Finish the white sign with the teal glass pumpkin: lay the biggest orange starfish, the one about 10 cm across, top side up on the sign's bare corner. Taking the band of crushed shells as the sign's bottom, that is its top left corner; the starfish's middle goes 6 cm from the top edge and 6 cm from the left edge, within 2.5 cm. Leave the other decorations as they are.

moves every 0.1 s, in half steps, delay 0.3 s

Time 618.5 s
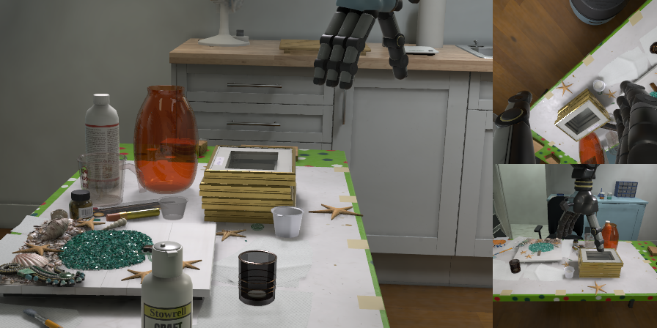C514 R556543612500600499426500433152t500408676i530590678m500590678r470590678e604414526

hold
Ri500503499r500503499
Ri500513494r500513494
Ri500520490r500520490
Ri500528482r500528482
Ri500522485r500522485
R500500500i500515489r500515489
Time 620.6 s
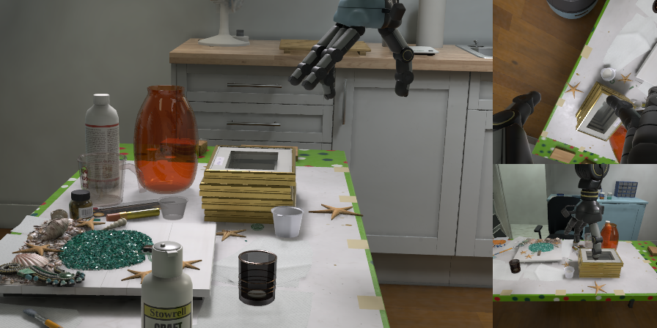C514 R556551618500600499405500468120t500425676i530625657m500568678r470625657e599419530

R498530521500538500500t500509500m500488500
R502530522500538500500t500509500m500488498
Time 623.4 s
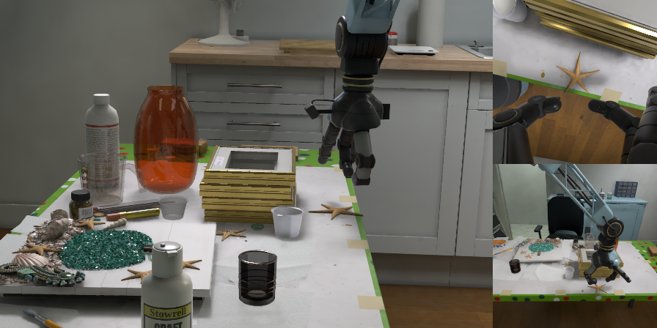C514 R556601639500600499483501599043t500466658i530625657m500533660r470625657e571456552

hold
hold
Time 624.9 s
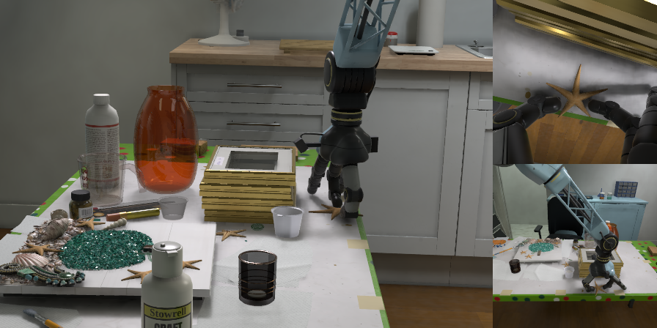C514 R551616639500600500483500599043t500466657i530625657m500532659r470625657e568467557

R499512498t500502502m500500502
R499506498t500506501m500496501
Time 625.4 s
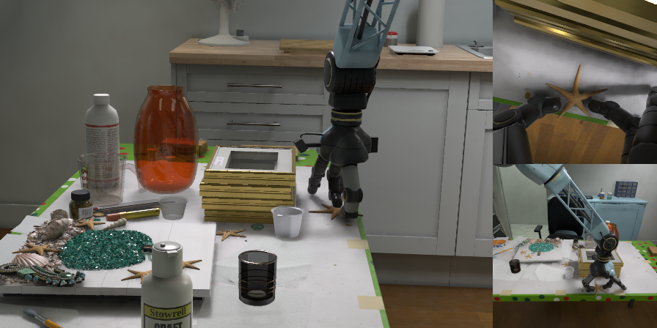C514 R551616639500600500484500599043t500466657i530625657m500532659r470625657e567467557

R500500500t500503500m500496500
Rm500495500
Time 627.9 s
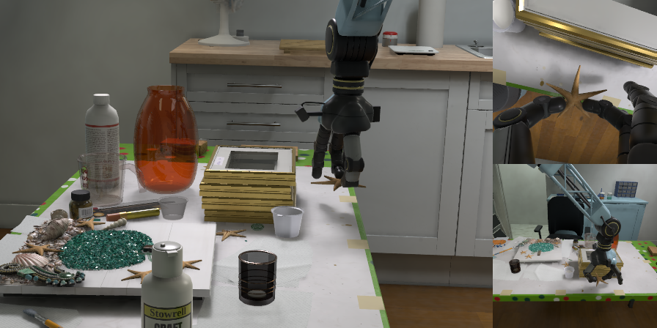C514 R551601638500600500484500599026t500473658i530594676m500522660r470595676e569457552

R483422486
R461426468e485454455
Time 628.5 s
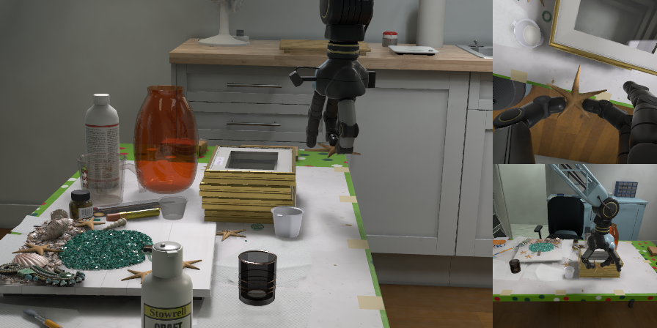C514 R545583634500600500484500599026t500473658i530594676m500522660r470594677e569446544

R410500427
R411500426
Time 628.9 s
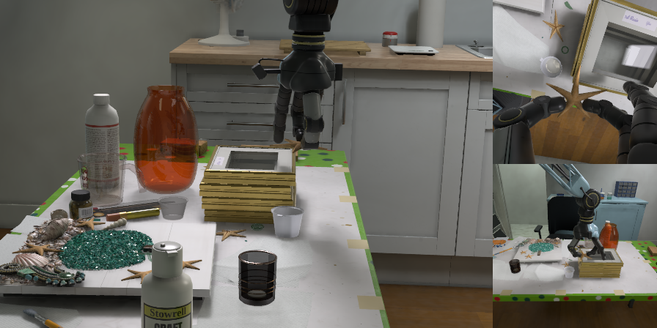C514 R528579619500600500484500599026t500473658i530594676m500522660r470594677e561441533

R410500427
R411500426
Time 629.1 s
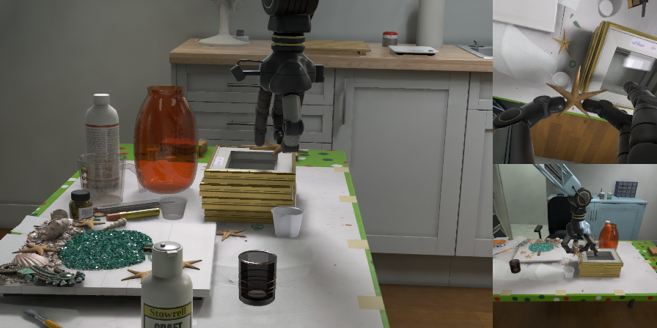C514 R518579612500600500484500599026t500473658i530594676m500522660r470594677e557440528

R412500428
R412504428499498502500e459508454
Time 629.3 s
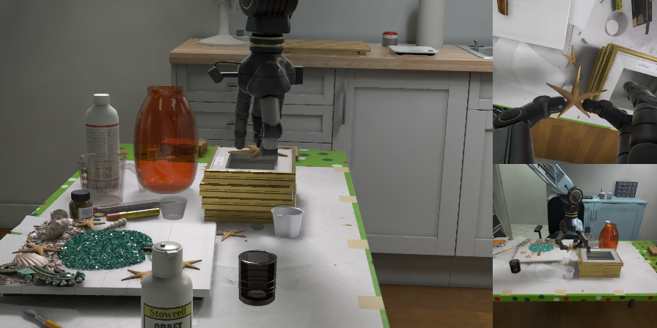C514 R509579604500600500484500599026t500473658i530594676m500522660r470594677e553440523

R414512427e458514456
R423536435e457528469
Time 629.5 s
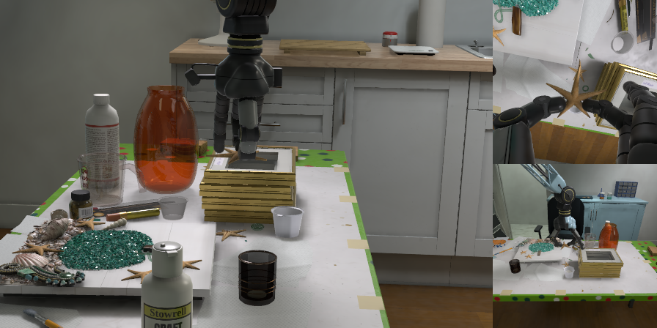C514 R500579596501600500484500599026t500473658i530594676m500522660r470594677e549440518

R437560448e458540483
R459578466e462546499
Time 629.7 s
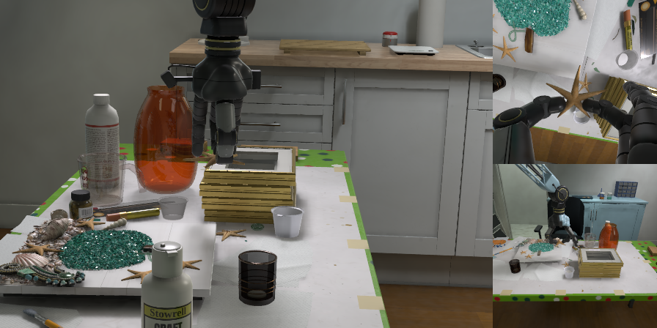C514 R490580588500600500483500599026t500473658i530594676m500522660r470594677e545441513

R478582483e470546511
R494576493e478544517
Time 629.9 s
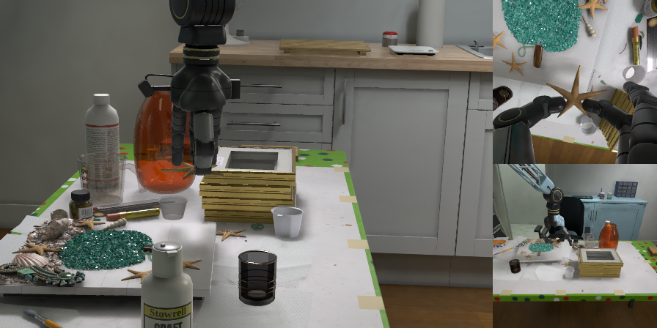C514 R482584582500600500483500599026t500473658i530594676m500522660r470594677e540443509

R500566500e484538517
R500550500e489530514
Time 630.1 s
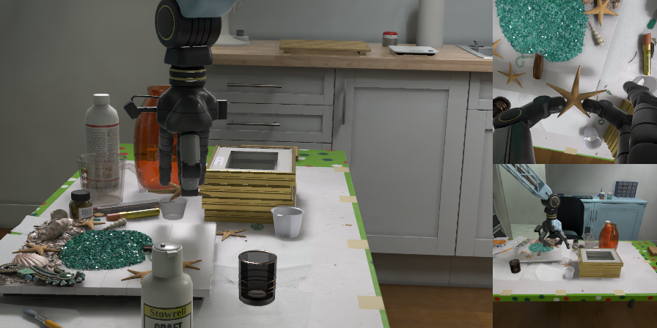C514 R479593579500600500483500599026t500473658i530594676m500522660r470594677e536448509

R501538502e493522510
R501526502e494516508
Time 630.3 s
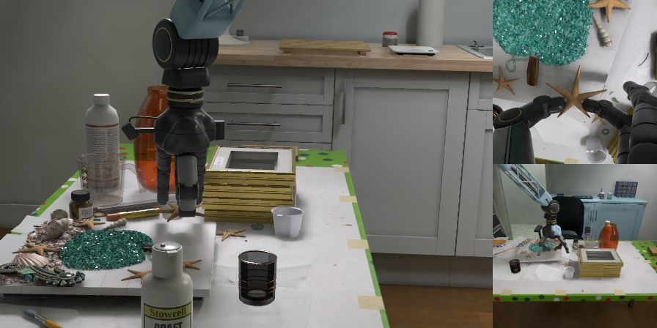C514 R478601578500600500483500599026t500473658i530594676m500522660r470594677e533453510

R500516500e497508505
R500506500e499504504
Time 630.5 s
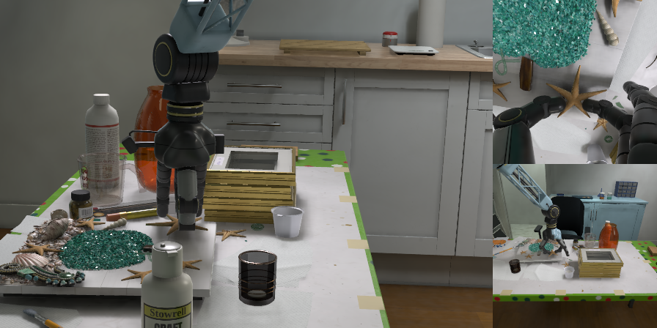C514 R478606578500600500483500599026t500473658i530594676m500522660r470594677e532457512

hold
hold
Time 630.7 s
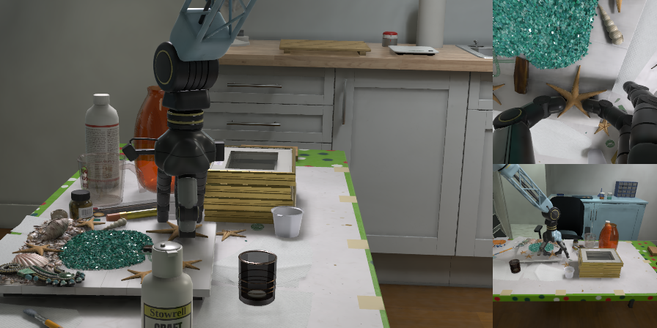C514 R478608578500600500483500599026t500473658i530594676m500522660r470594677e531459513

Rt500505498m500492497
Rt500502499m500497499
Rt500499500m500501500
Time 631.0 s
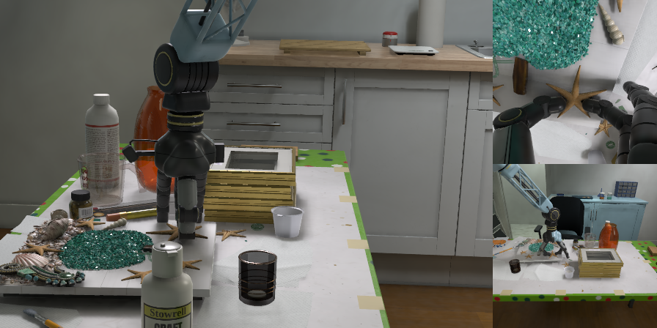C514 R478609578500600500483500599026t500473658i530594676m500523660r470594677e531459513

hold
Rt500498500m500502500
hold
Rt500496500i500504498m500505500r500504498
Rt500491501i500512494m500510500r500513493
Rt500489500i500516491m500512500r500517491
Rt500490500i500521488m500511500r500516490
Rt500492500i500514491m500508500r500516489
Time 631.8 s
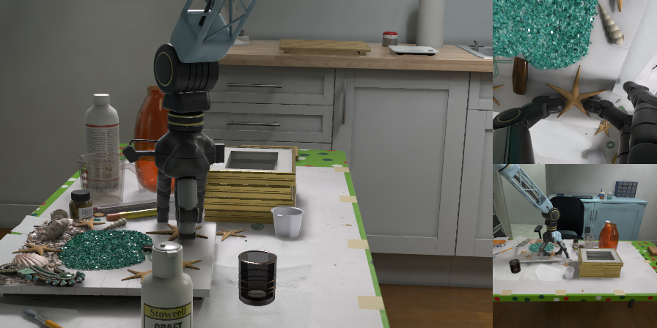C514 R478609578500600500483500599029t500472658i530595676m500524660r470595677e531459513

Rt500500501i500515489m500501500r500515488
Ri500507494m500496500r500510492
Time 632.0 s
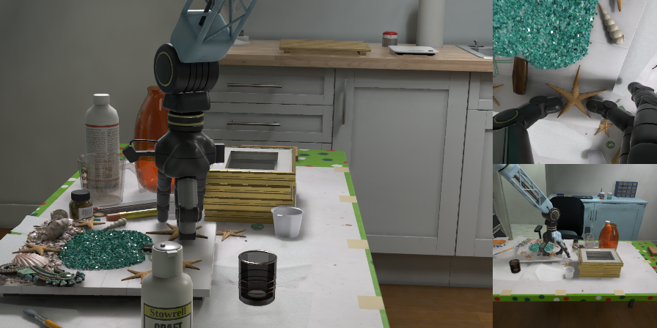C514 R478609578500600500483500599041t500467658i530604671m500531660r470605671e531459513

Rt500506501i500500499m500491499r500499500
Rt500507499i500493506m500489497r500492506
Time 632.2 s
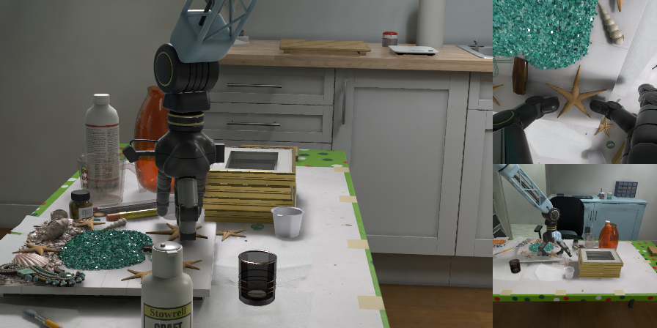C514 R478609578500600500483500599051t500462657i530616664m500536660r470614666e531459513

Rt500507498i500492506m500490497
R500500500t500500499i500505496m500504502r500506495
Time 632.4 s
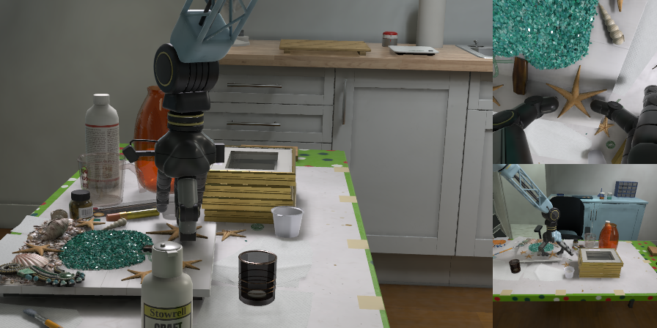C514 R478609578500600500483500599050t500462658i530622659m500535660r470623659e531459513

R500488500t500498501m500507503
R500474500t500497501r500508494
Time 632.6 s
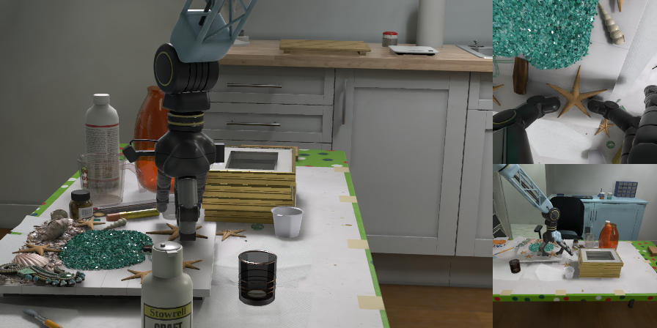C514 R478609578500600500483500599040t500465658i530620661m500529659r470619661e531459513

R502456499
R502440499
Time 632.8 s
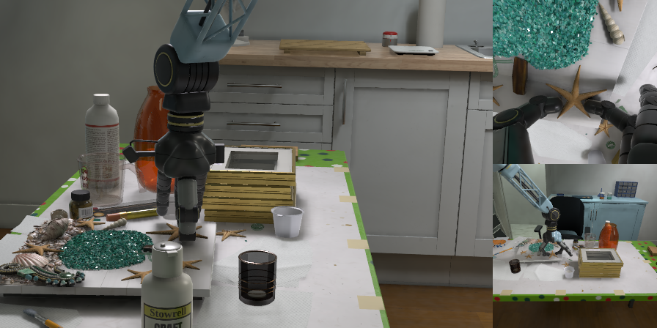C514 R478609578500600500483500599034t500468657i530616664m500525658r470617663e531459513

R500420500
R500408500499502498500
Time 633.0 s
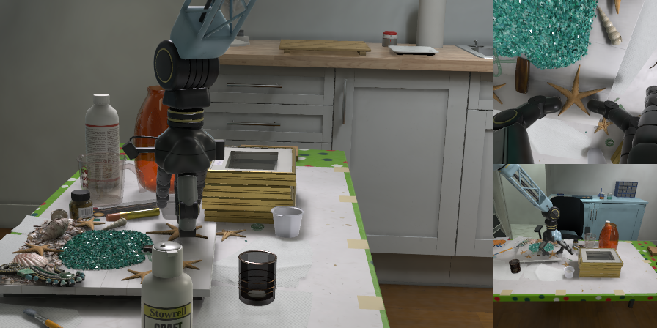C514 R478606578499600500483500599042t500466658i530623658m500532660r470624657e531458512

R500412500
R500430500
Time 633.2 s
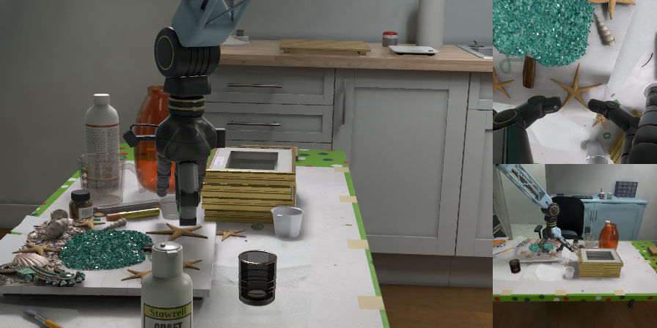C514 R478600578499600500483500599043t500465658i530624657m500532660r470625657e533454511

R500462500
R500488500
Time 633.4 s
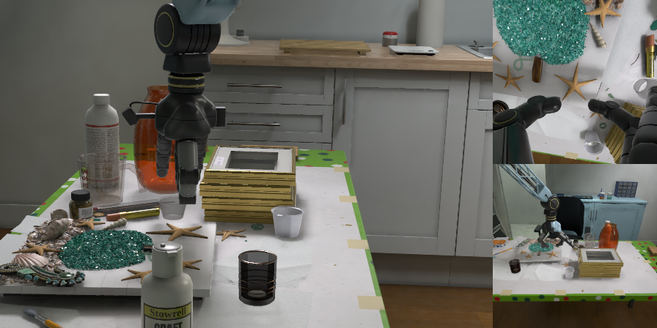C514 R478591578499600500484500599044t500465658i530624657m500532660r470625657e536448509

hold
hold
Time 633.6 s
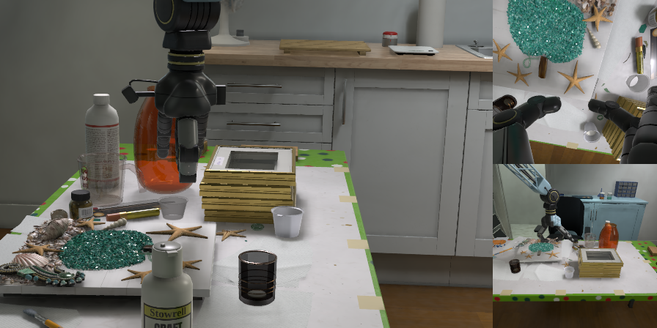C514 R478583578500600500484500599044t500465658i530624657m500532660r470625657e538444507

hold
hold
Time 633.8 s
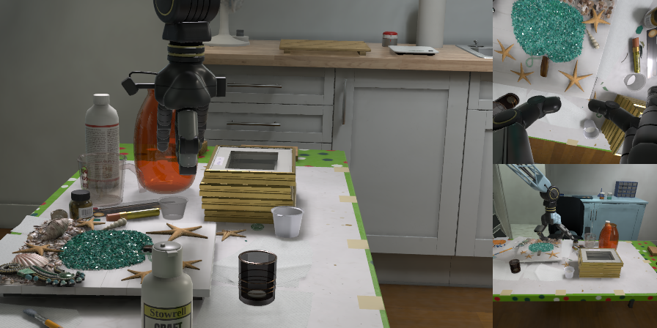C514 R478581578500600500484500599044t500465658i530624657m500532660r470625657e538443506

hold
hold
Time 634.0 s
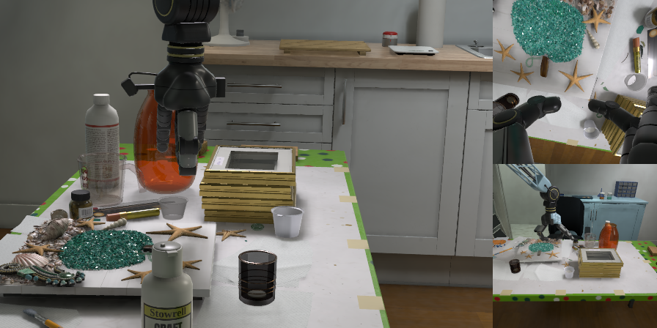C514 R478581578500600500484500599044t500465658i530624657m500532660r470625657e538444506

hold
hold
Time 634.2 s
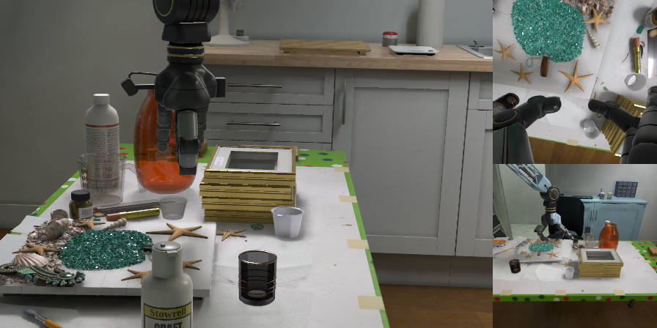C514 R478581578500600500484500599044t500465658i530624657m500532660r470625657e538444506

hold
hold
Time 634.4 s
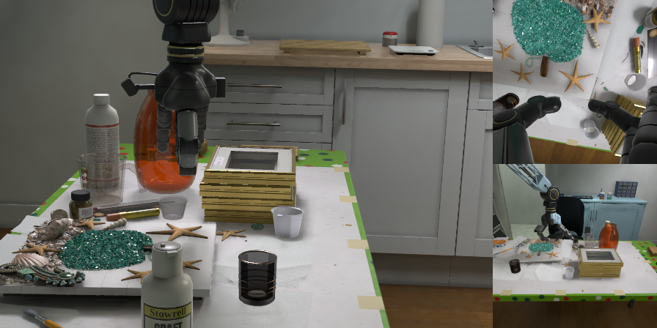C514 R478581578500600500484500599044t500465658i530624657m500532660r470625657e538444506

hold
hold
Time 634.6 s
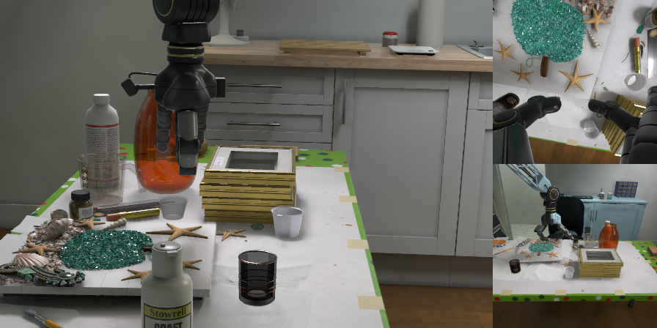C514 R478581578500600500484500599044t500465658i530624657m500532660r470625657e538444506

done
